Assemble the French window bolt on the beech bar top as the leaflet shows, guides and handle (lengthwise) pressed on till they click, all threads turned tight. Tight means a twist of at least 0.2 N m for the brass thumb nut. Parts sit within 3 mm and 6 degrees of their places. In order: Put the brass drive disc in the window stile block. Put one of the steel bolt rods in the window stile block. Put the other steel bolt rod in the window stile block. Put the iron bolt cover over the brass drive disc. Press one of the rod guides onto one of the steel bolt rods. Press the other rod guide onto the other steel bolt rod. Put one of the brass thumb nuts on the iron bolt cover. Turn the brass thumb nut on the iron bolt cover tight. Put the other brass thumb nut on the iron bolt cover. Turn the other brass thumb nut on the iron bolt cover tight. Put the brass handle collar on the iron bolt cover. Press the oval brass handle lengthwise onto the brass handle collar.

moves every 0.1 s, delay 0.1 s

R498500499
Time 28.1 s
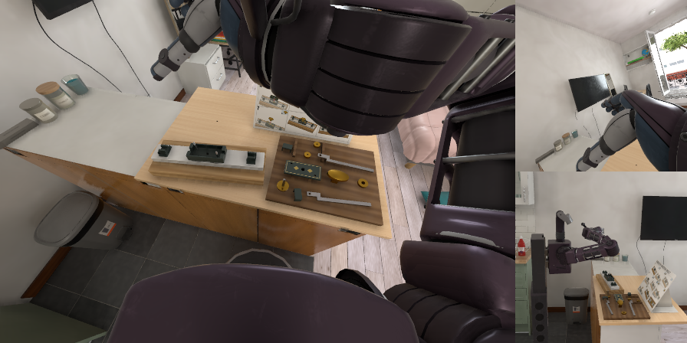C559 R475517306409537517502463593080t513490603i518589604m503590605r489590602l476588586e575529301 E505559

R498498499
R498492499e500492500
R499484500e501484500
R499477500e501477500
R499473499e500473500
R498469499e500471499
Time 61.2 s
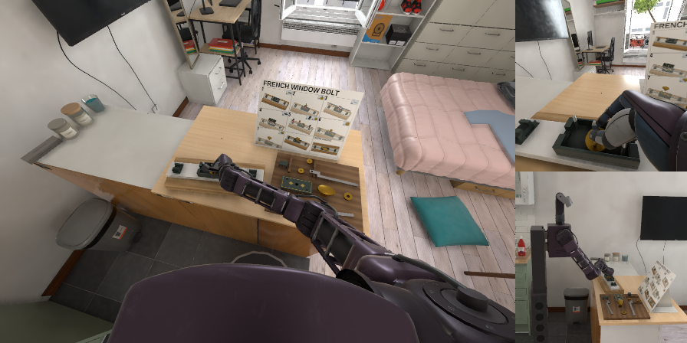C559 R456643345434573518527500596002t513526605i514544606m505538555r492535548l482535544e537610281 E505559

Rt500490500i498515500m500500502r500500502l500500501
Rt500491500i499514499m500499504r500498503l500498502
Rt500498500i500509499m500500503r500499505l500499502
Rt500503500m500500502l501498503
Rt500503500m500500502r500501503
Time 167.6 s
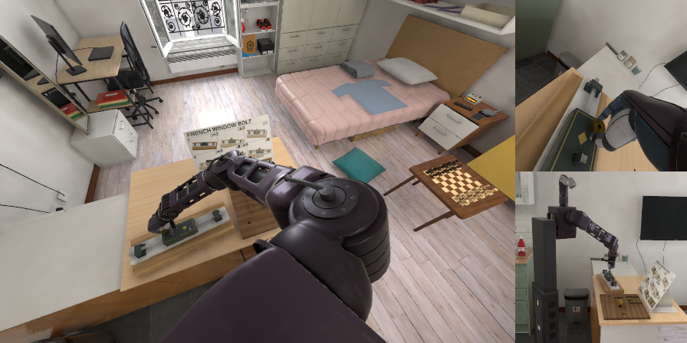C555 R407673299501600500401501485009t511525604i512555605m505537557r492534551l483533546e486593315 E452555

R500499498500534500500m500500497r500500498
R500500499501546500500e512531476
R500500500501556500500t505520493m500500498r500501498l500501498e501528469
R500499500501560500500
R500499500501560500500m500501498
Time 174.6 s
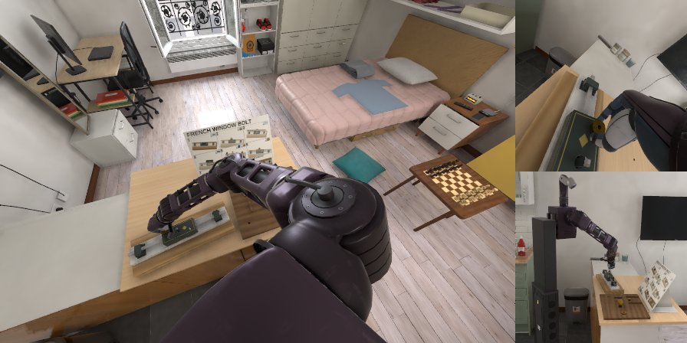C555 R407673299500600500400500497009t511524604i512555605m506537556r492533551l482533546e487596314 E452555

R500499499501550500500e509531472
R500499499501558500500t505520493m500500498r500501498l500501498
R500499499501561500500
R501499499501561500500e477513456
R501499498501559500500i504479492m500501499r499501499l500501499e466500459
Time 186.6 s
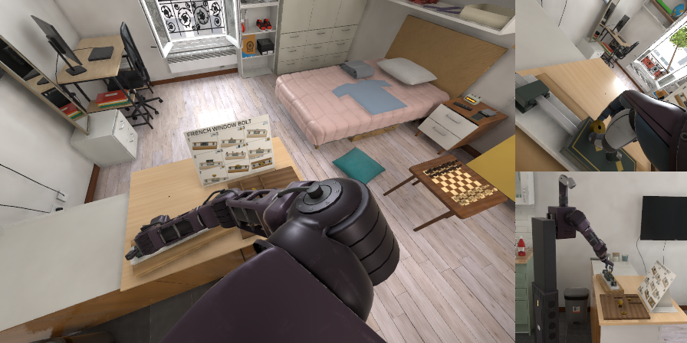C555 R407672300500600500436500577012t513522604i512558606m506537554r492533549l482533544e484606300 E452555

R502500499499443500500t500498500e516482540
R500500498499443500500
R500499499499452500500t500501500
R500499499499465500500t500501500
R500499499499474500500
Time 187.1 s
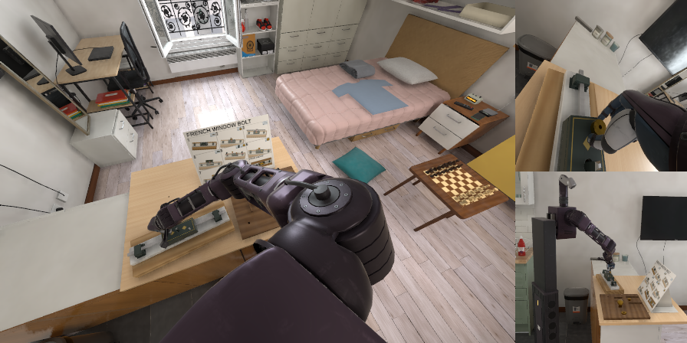C555 R407673299500600500400500504014t513521604i512559606m506537554r493533549l482533544e487596314 E452555

R500499498499477500500e481474508
R500499499500478500500e478473505
R500499501500479500500i500501500m500500501r500500501l500500501e482480501
R499499501500481500500t500499500i500501500m500500504r499500503
R499498500500481500500m500500505l500500501
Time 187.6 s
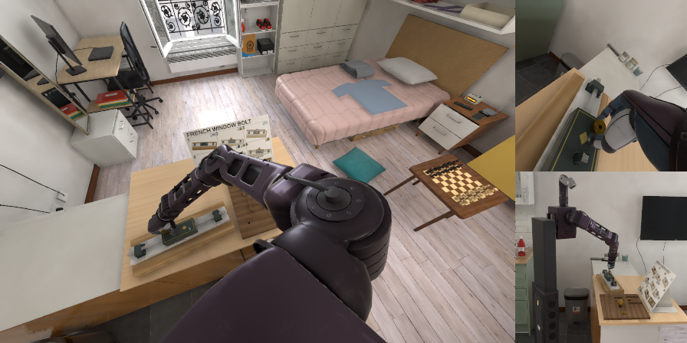C555 R407673300500600500405500468014t513521604i512559606m506537555r492533550l482533545e479587316 E452555

R500499498500481500500r500500503l500500501
R501499498500481500500i500499500r500500501l500500501e505519489
R500499498500481500500t499501501i500497500m499500504r500501503l500500505
R500500498500482500500t499504501i500494500
R500500498500483500500i500494500
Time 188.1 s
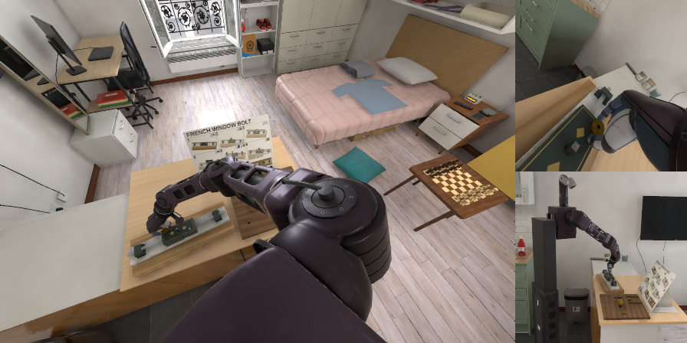C555 R407673299500600500420500440013t513521605i512557606m505536562r492534554l482533549e480594311 E452555

R500500499500495500500t500501500i501494500m500500501
R500500499501512500500t500507498i501493498l501500500
R501500499501523500500t501516495i503486495m500500498r500500498l501500498
R501500499501527500500t502524492i504480492m500500497
R501500499500527500500t503522492r500500497l501500498e506492512
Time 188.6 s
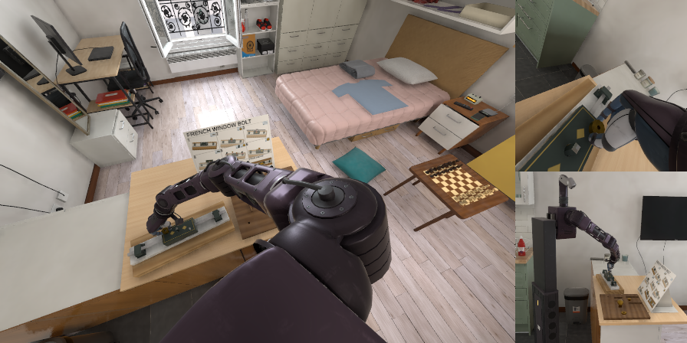C555 R407673300501600501411501455009t511524604i515554606m505537561r492534554l482533549e481592314 E452555

R501500498499527500500i501479492m500500497l500500498
R501500496499527500500t505520493i499479491r500500498
R500499497500527500500t507520493m500500497r500500498l500500498
R500499499500529500500
R500500499500538500500t507520493i504480492m500500497r500500498l501501498
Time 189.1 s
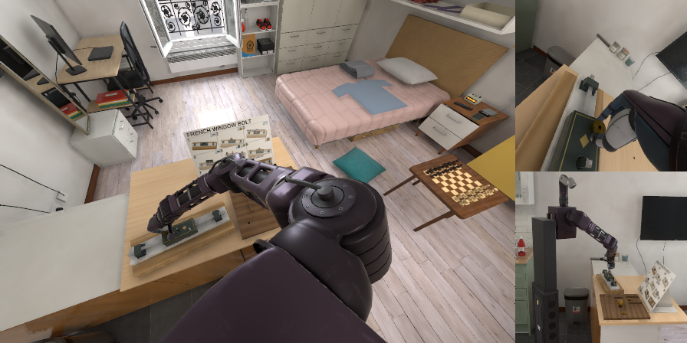C555 R407673299501600499400501499009t511524604i513555605m505537557r492534551l482533546e487596314 E452555

R501500499501550500500e509531473
R500499498501558500500m500500498r500501498l500500498
R500499498501561501500e486520459
R500499498501561500500i501478491m500501498l500501499
R500500497501558499500e466499457
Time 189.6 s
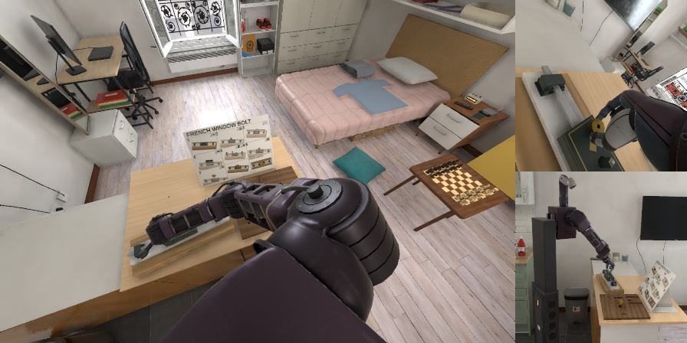C555 R407673300500600499438500578009t512524604i515555605m505537554r492535548l482534544e485607298 E452555

R501499497501540499500t505520493i501479492r499501499l500501499
R501499497501519499500
hold
hold
hold
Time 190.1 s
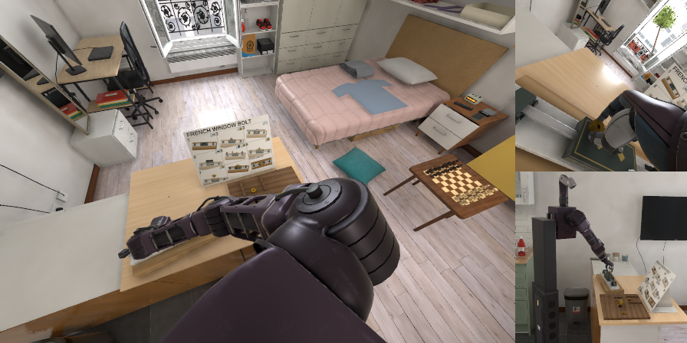C555 R407673299500600500469500595009t515524604i512555605m505538552r491535547l482535543e478606290 E452555

R500499498500479500500t501511497i502488497e513500520
R500499498500458500500t499501500i500499500
R501499498500445500500t500498500i500502500
R501500498499444499500t500497500i500503500e522488541
R501500498499443499500
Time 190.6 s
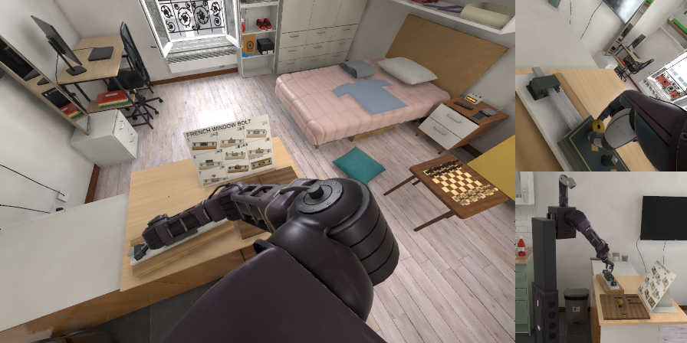C555 R407673299500600500419500558013t514522604i512559606m505538552r491535547l482535543e486605304 E452555

R501500498499446499500
R500499499499456500500e495473525
R500499500499468500500i500499500m500499502r500500501l500500501
R500499500499475500500
R500500499499477500500t499499500m500499504r500500501l500500502
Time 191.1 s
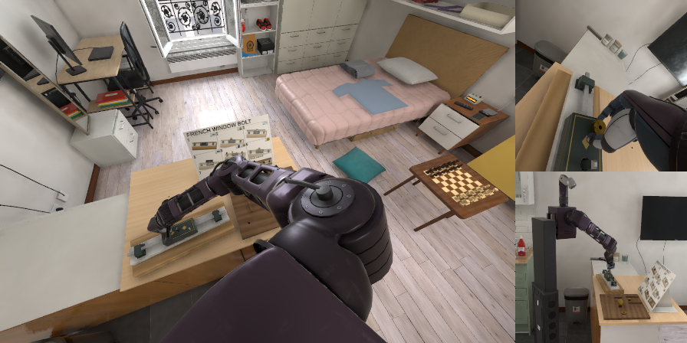C555 R407673299501600500400501493014t514521604i512559606m505537554r491535548l482535544e485593315 E452555

R500499500500477500500r500500502
R499499502500479500500m500501503r500500503e484484500
R499498501501481500500t499500500m500501503r500500503l501498503
R500499498500481500500m500501503r500500503
R501499498500480500500m500501503l500500502e507520489
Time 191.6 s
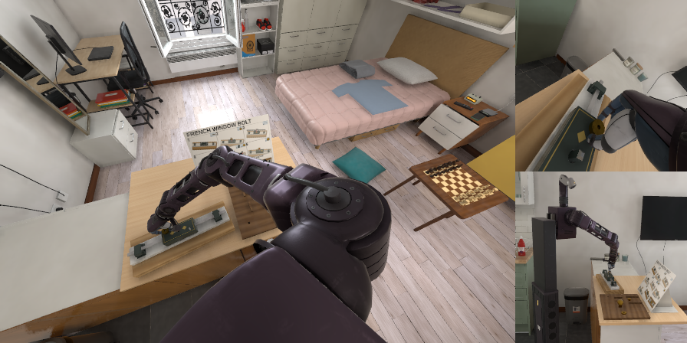C555 R407673299501600501408501460015t513520604i512559606m505537559r491535552l482533547e480589315 E452555

R501500499499480500500m500500502r500500502l500500501
R500500499500480500500t500505500i501493500m500499503r500499503l500500503
R500500498500482500500
Rt500505500
R500500498501506500500t500506498i501492497
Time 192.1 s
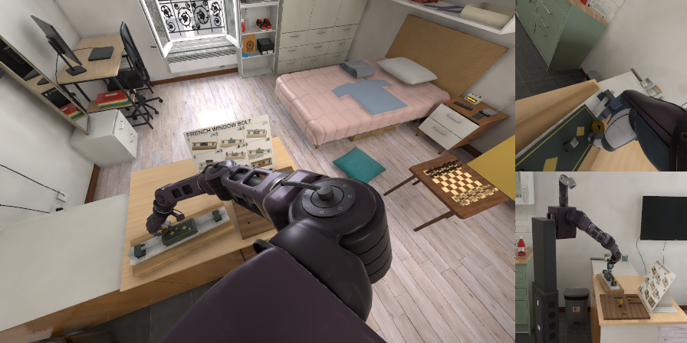C555 R407673300500600500424500435011t513522605i513556606m505536562r491534555l482533550e479594309 E452555

R500500499501520500500t500514496i502484495m500500498r500500498l500500498
R501500499500527500500t501522492i503478491m500500497l501500498
R501499499500528500500t503521493r500500497e509493514
R501499499500528500500m500500497l501500498
R501499498500527501500r500500498
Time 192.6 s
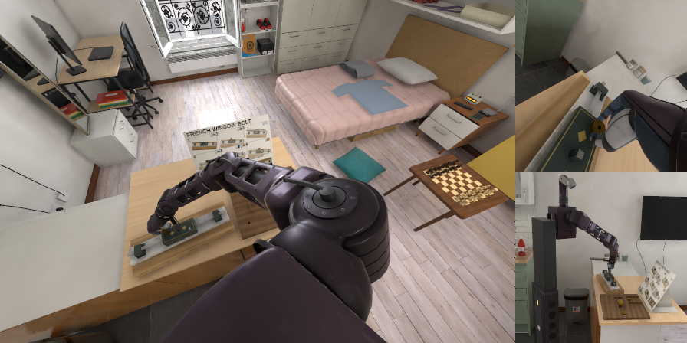C555 R407673299501600500405501470009t511524604i512554606m505536559r492534553l482533548e483592315 E452555

R501499498500527501500m500500497r500500498l500500498
R501499498500528500500
R501500498501536500500m500500497r500500498l500500498
R501500499501548500500e510530474
R501499499501557500500m500500498r500500498l500501498
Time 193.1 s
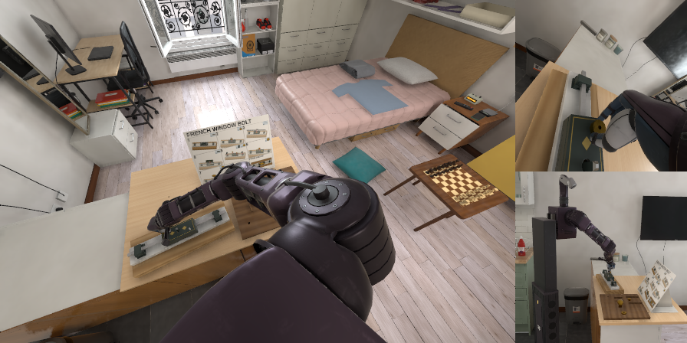C555 R407673299501600499403501526009t511524604i512555606m506536555r492534550l482533545e490602309 E452555

R501499499501560500500e488521460
R501499499501561500500
R501499498501559500500t504517495i504480493m500501499r500501499l500500499e467502457
R502499498501529499500t501508498i501491498
R501499498502487499500t499500500i500501500m500500501r500500501l500500501e504495514
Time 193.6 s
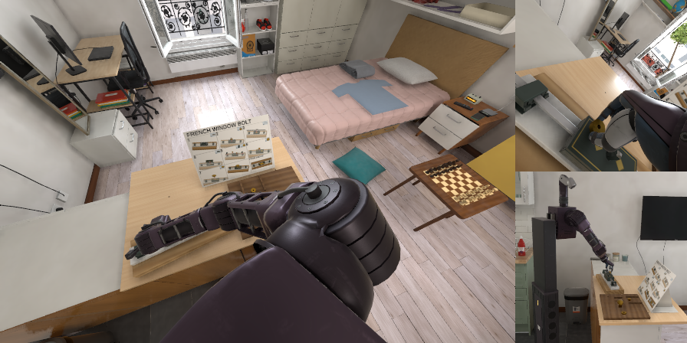C555 R407673300500600499458501591010t512524604i514556606m506537553r492535548l482534543e481607293 E452555

R501499499501456499500t500497500i499502500m500499501r500499501l500500501
R502500499500445500500t500496500i500503500
R502500499499443500500e517482540
R501500498499443500500t500499500
R500499499500452500500
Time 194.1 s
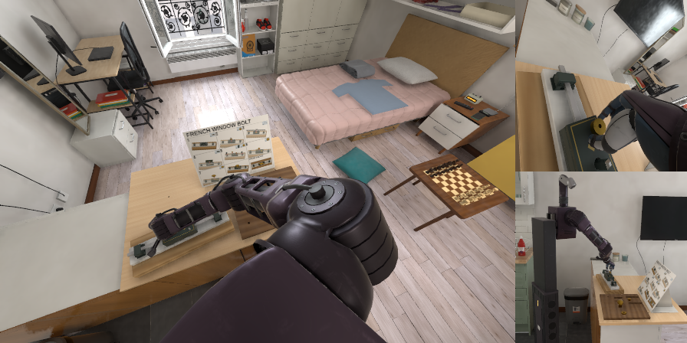C555 R407673299501600500404501530015t512520604i512560606m506536554r492534549l482534544e488601310 E452555

R499499500500464500500
R500499500499473500500
R500499499499476500500m500500503r500500502l500500501
R500499499500477500500i500499499m500500505
R499499500500478500500t501500500m500500505r500501504l501498503e483482501
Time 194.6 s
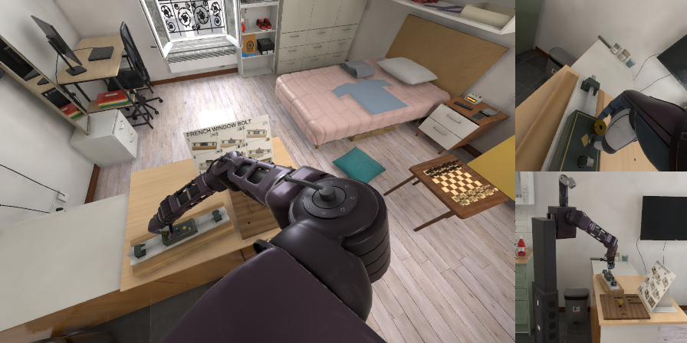C555 R407673299500600500402500479015t512520604i512559606m506536557r492534551l481534545e482590316 E452555

R499498501500480500500m500500504r500500503l501498503
R499498499500480500500r500500504
R501499498500479500500m500500502r500500502l500500501e506519489
R501499498500479500500l500500501
R501500498500480500500t500504500i500496500m500501501r500500501l500501502
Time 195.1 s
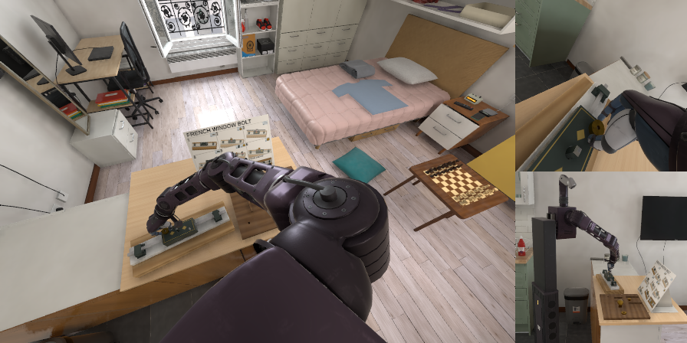C555 R407673300501600500415500448015t513520604i513559605m506536561r492534555l482532548e481593312 E452555

R500500498500482500500
Rt500504500i500496500
R500500499500505500500t500502499
R500500499501519500500t501510497i502490497m500500499r500500498l500500499
R500500499501526500500t501518494i503483494m500500497l500500498
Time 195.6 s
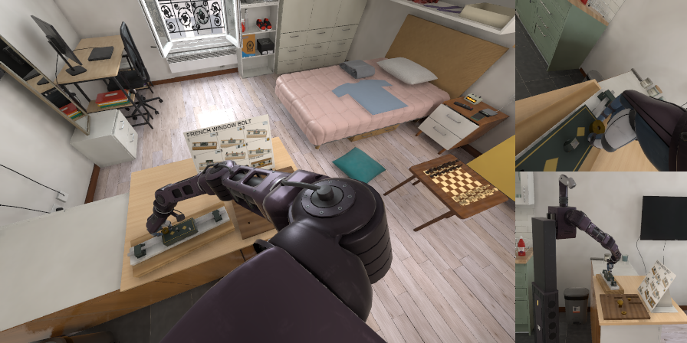C555 R407673300501600500417501444011t513523604i513556605m506537562r492534555l482533550e481594311 E452555

R500500499500528500500t502520494i503481493r500500497l501500498e506489515
R501499499500527500500m500500497l501501498e505493511
R501499498499526500500t503519494m500500497r500500498l501501498
R500500498499526500500i503481493r500500498l500500498
R500499498500526501500m500500497r500500498l500500498
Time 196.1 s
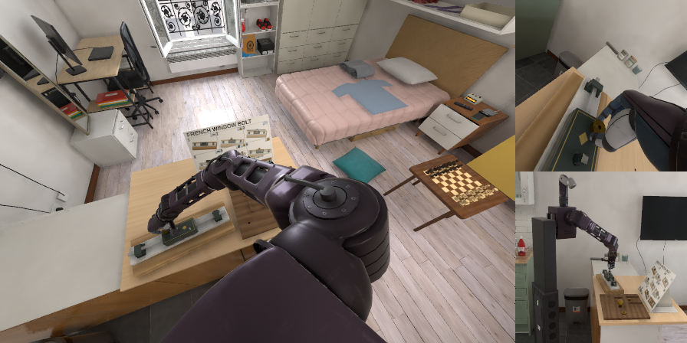C555 R407673299501600500401501484009t511524604i513555605m506537557r492534552l483534546e485593315 E452555

R500499498501531500500
R500500499501543500500t505519493m500500498r500500498l500500498e513529479
R500500499501554500500
R500499499501560501500t506519494m500501498r500501498l500501498e493524463
R501499499501561500500
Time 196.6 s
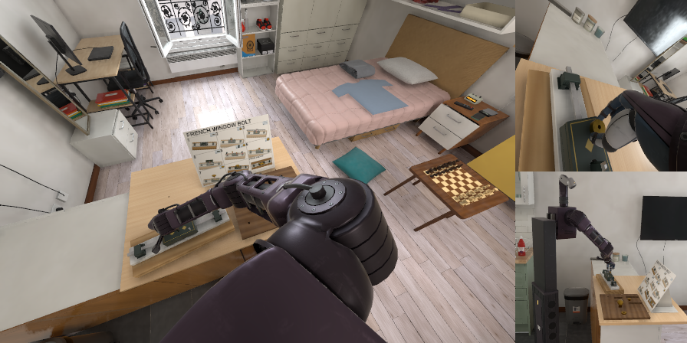C555 R407673299500600499416501554009t512525604i514555605m506537554r492534549l482534544e488605304 E452555

R501499499501561500500e471507456
R501500498501552499500e467497463
R501499497501532499500r499501499
hold
R502499498
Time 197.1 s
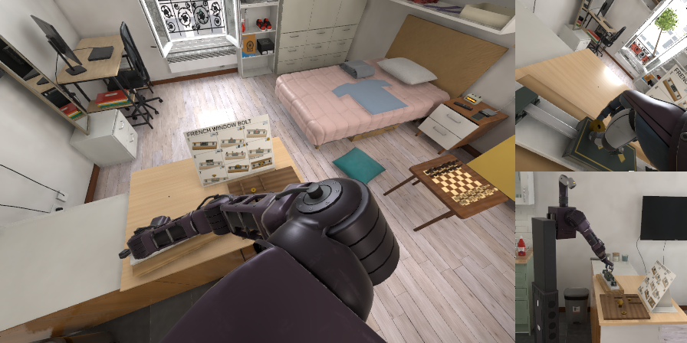C555 R407673300500600500469500595009t513525604i514556605m506538553r491535547l482535543e478606291 E452555

hold
R502499498500499500500t503516495i501483495r500501499
R501500498500483500500t501507498i500493498
R501500498500463500500t499499500i501500500r500499500
R502500499500448500500t499497500i501502500r500499500e527495542
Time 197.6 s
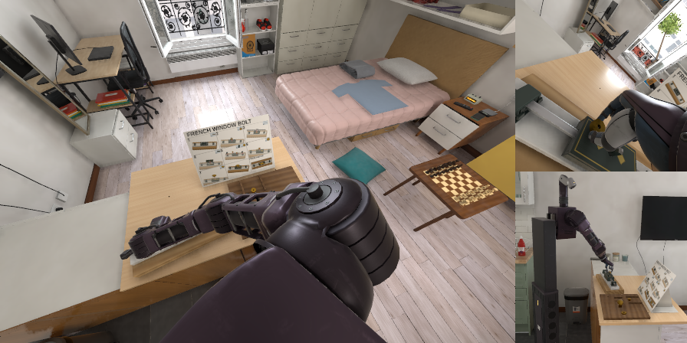C555 R407673300500600500449500586011t514524604i513558605m506538553r491536547l482535543e482606296 E452555

R501500499499444500500i501500500
R501500499499443499500
R500500498499444499500e505474535
R500499499499454500500
R500499500499467501500i501499499
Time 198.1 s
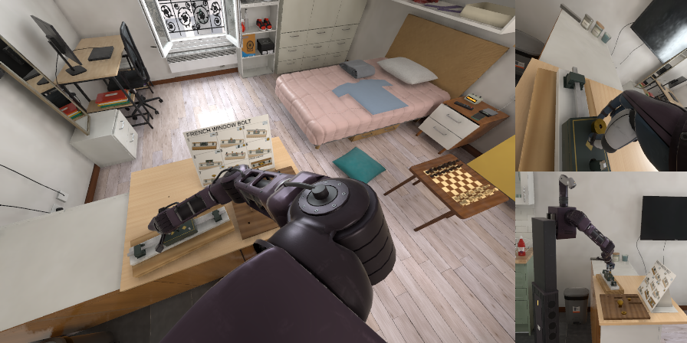C555 R407673299501600500401501513014t513522604i513559606m506538553r491535547l482535543e487597313 E452555

R500499500499475500500
R500499498499478500500i501499499
R500499499500478500500i500499500
R500499500500480500500t500498500m500500501r500500501l500500501e481479501
R499498502500482500500i499500500m500499504l500500502
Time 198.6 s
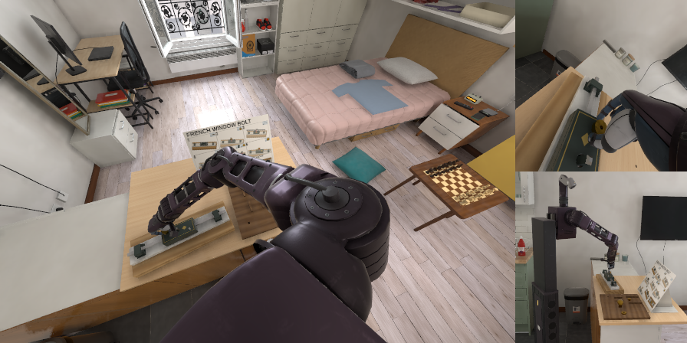C555 R407673299500600500404500474014t513522604i514558605m506538553r491535547l482535543e479587316 E452555

R499498500500482500500i498502500m500499507r500499505l501498504
R500499497500481500500t500505500i499498500m499499508r500499507l501498506
R501499498500481500500t500500501i499501500r500499506e506520488
R500500498500481500500t500505499i500496499
R500500498500482500500t501510497i501491498m500500498r500500499l500501499
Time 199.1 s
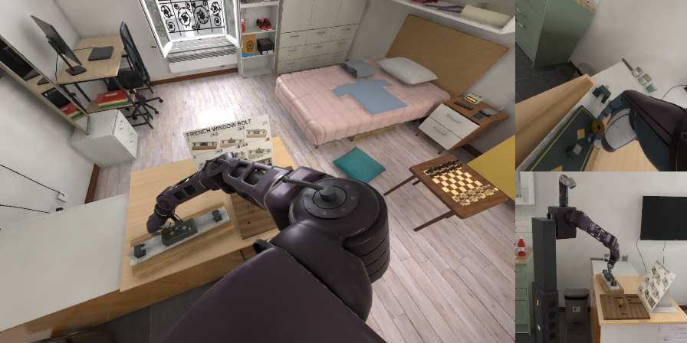C555 R407673300500600500416500446012t513522605i513558605m505536562r492534555l482533550e481593312 E452555

R500500498500483500500t501518494i502483495r500500497l500500498
R500500498500493500500t502520493i503482494m500500497
R500500498500509500500t501519494m500500497r500500498l501500498
R500499499501521500500r500500498
R500500499501527500500i502484495m500500497r500500498l501500498
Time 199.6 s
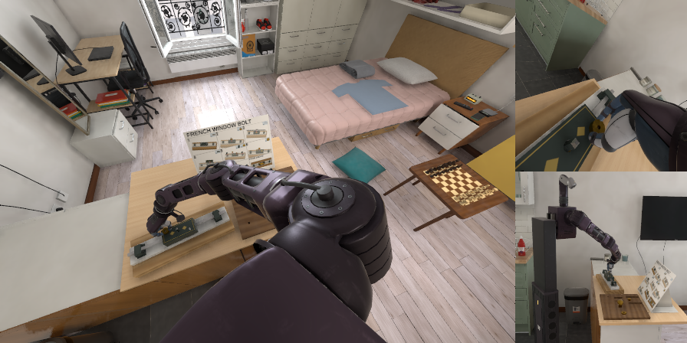C555 R407673299501600500416501446009t512524604i514555604m505536557r492534551l483533547e481594312 E452555

R500500499500528500500r500500498l500500498e507491514
R501500498500527500500
R500500498499526500500t504519493m500500498r500501498l500500498
R500500498499526500500
R500500498500526500500
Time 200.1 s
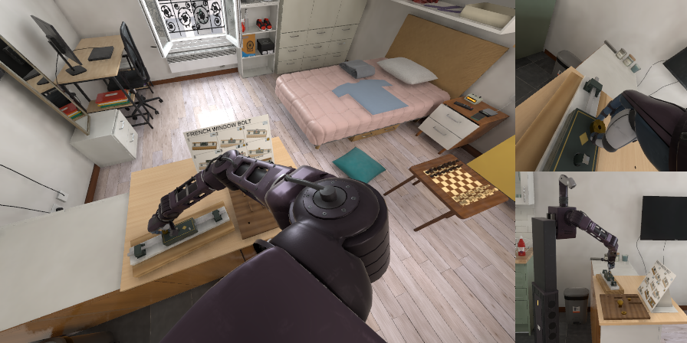C555 R407673299501600499401501487008t511525604i514556605m505536554r492534549l482533544e485593315 E452555

R500500498501534500500t506518494i502482494m500501499r500501499l500501499
R500500499501547500500e511531475
R500500499501557500500
R500500499501560500500e490523460
R500500499501561500500r499501499l500501500
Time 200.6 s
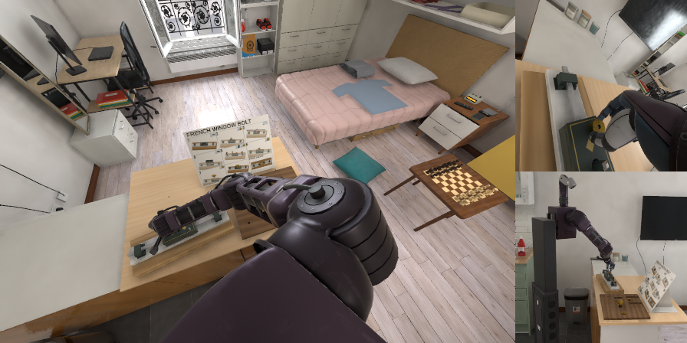C555 R407673299500600499420501559009t513525604i514556605m505537553r492535548l482534543e488606303 E452555

R501500498501560500500t503517494i501483494e468503456
R501500498501533499500t501509498i500492498
R501500498501492499500t499500500i501500500r501499501l500499500e501495511
R502500499500459499500t500498500i502501500
R503500499500446500500i501501500
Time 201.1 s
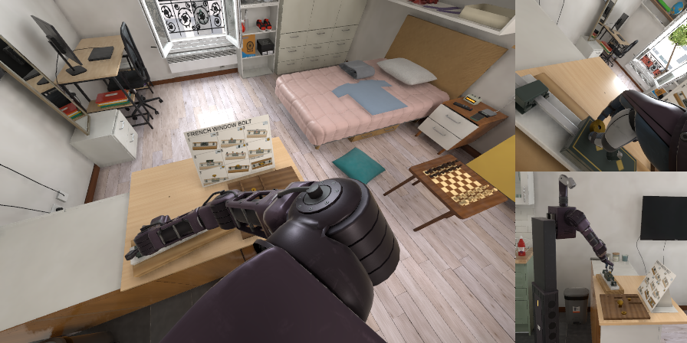C555 R407673300500600500437500578012t513524604i513558605m505537553r492535548l482534543e484606300 E452555

R501500499500444500500e517483540
R500500498499443499500
R500500499499451499500
R500499500499464500500i501498500
R500499499499473500500
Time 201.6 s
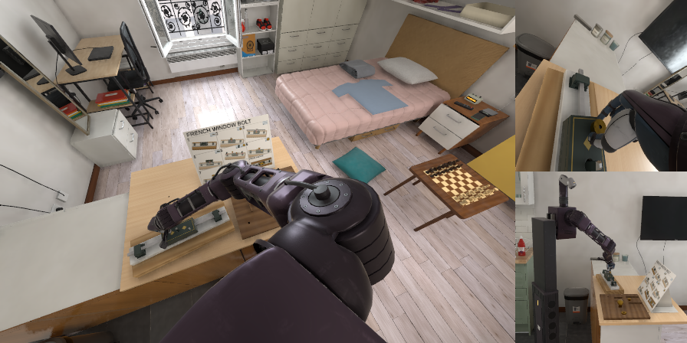C555 R407673299501600500400501505013t513523604i514559605m505537553r492535548l482534543e487596314 E452555

R500499499499476500500e482474509
R500499499499478500500i500498499
R500499500500480500500i500499500e482479501
R499498501501481500500
R499498500500481500500i499500500
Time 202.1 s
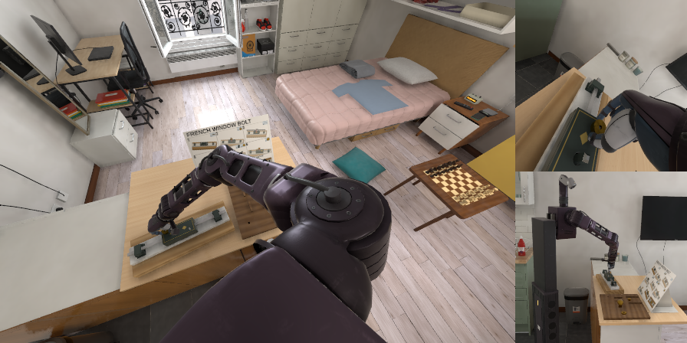C555 R407673300501600501405501469013t514522604i514557605m505537553r492535548l482534543e479587316 E452555

R500499499499481500500t499501500
R501500498499481500500e506521488
R500500498500480500500t499500500m500500502r500500502l501500502
R500500498500481500500t499499500i499497500m500499509r499499508l501499507
R500500498500483500500t500501500i499500500r499499507
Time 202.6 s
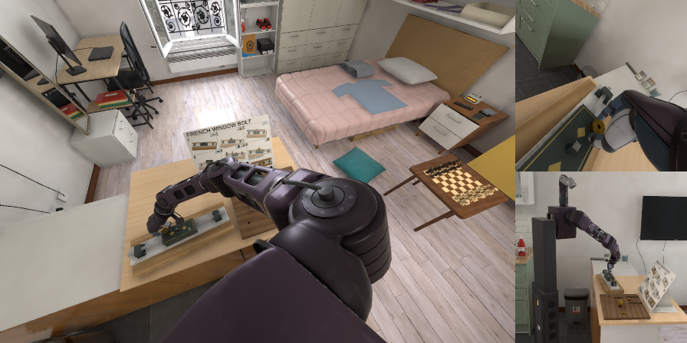C555 R407673299501600500420500440013t513522604i513557605m505537556r492534551l482533546e480594310 E452555

R500500498501495500500t501509498i501493498m500500505r500500503l500500503
R500500499501511500500t501517495i502485495m500501498r500500498l500501499
R500499499501523500500t502521493i503482494m500500497
R501499499500527500500m500500497r500500498l500500498e510492517
R501499499500528501500m500500497r500500498l500500498e508493514
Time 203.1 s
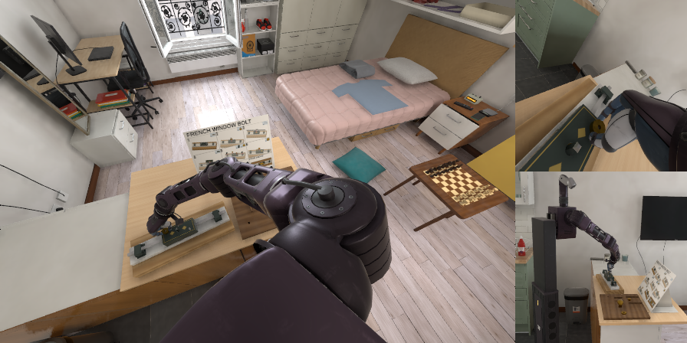C555 R407673300501600501411501455009t512524604i514556604m505536558r492534553l482533547e481593313 E452555

R501499498500527501500t503518494i502482494r500500498
R500499497499527500500m500500497r500500498l501501498
R500499498499527500500
R500499498500528500500m500500498r500500498l500500498
R500499498501538500500
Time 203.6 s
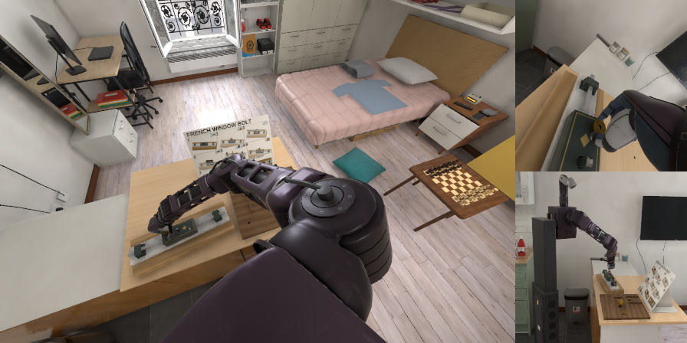C555 R407673299501600499400501498009t511525604i513556605m505537554r492534550l482534545e487597314 E452555

R500499499501550500500e508530473
R500499499501559500500t505518494m500501499r500501499l500501499
R500499499501561500500e485519460
R501499499501562500500
R501500498501558500500e466499458
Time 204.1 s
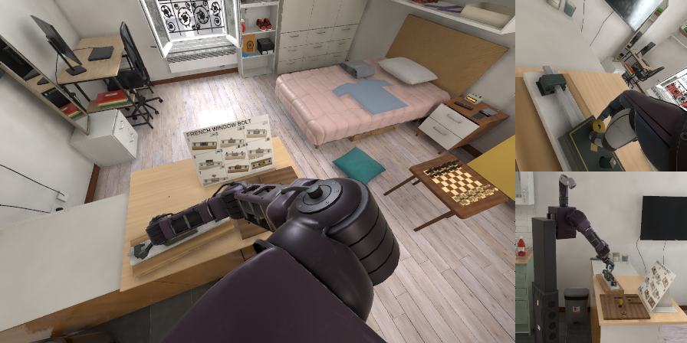C555 R407673299500600499438501578009t513524604i513556605m505538553r492535548l482535543e485608298 E452555

R502499498501541499500r499501499
R502499498501519499500
hold
hold
hold
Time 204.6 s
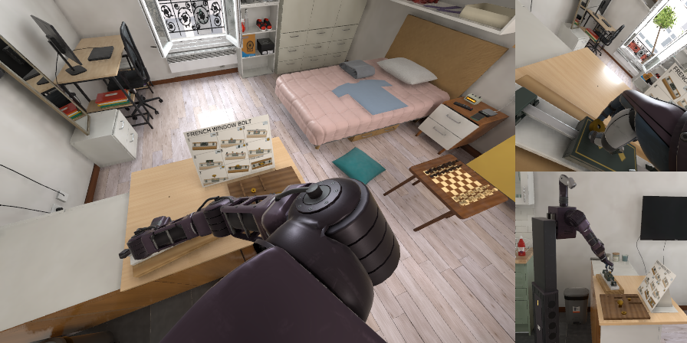C555 R407673299500600500469500595009t514525604i513556605m505538553r491535547l482535543e478606290 E452555

R501499498500479499500t501510497i502490497
R501499498500458499500t499501500i500499500e524500536
R502499499500446500500t499498500i500502500
R502500499499444500500
R501500499499443500500t500499500e514480540
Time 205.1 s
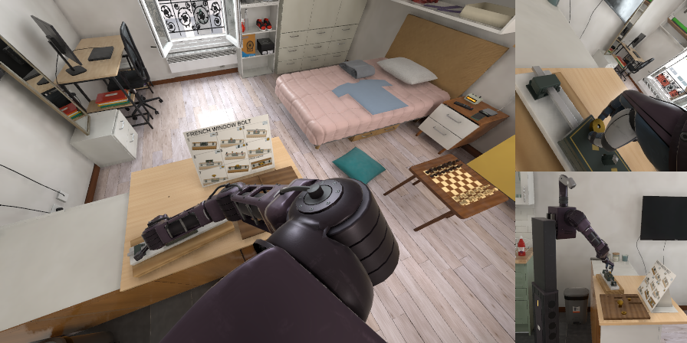C555 R407673299500600500419500559013t514523604i512560605m505538553r491535547l482535543e487605304 E452555

R500500498499445500500
R500499499499456500500i500498500
R500499500499468500500
R500499500499475500500
R500499499499477500500i501498500
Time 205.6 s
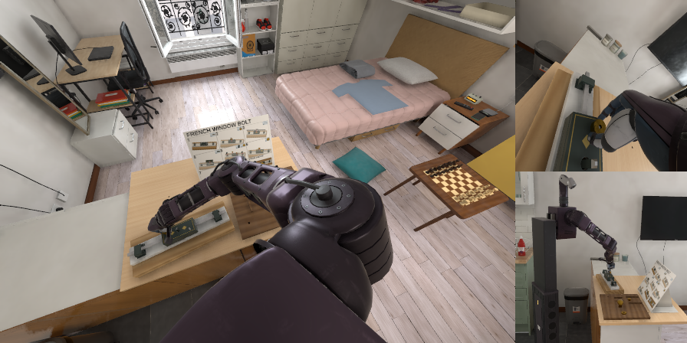C555 R407673299500600500400500493013t514523604i512559605m505538553r491535547l482535543e485594315 E452555

R500499499500478500500
R499499501501479500500i501498499e485485500
R499499501501480500500i500499500
R500499499500480500500
R500499498499480500500i499500500e506519488
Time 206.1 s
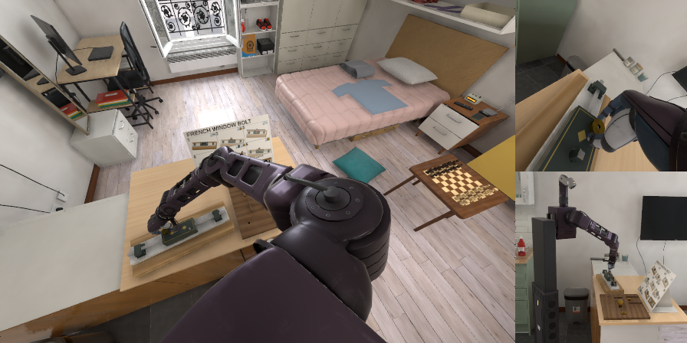C555 R407673300500600501409501459013t514522604i513557605m505538553r491535547l482535543e480589315 E452555

R501499498499480500500t499502499
R501500498500481500500t498500500i500496500m500499509r500498508l501498507
R500500498500482500500t499501500i501498500
R500500498500491500500t500509498i502491498m500500506r500500505l500499504
R500500498501506500500t501517495i503484495m500501499r500501498l500501499
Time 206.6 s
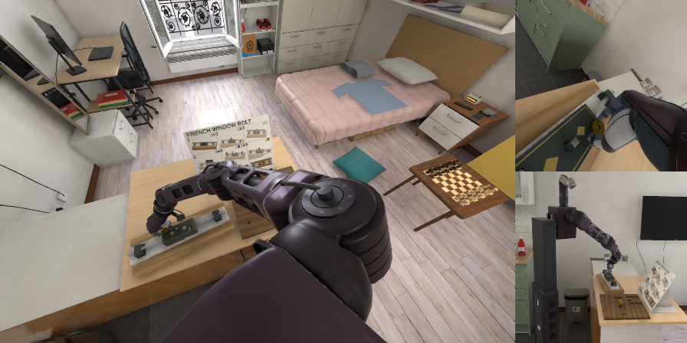C555 R407673299500600499424500435011t513522604i513556605m505536561r491534555l482533549e479594309 E452555

R500499499501519500500t502520493i503482493m500500497l501500498
R501499499501526500500t501520493i502482493l501500498
R501499499500527500500t502520494i502482494m500500497r500500498l500500498e505489514
R501499498500526500500t503519494r500500498l500500498e505493510
R501499498499526500500t504519494m500500497r500500498l500500498
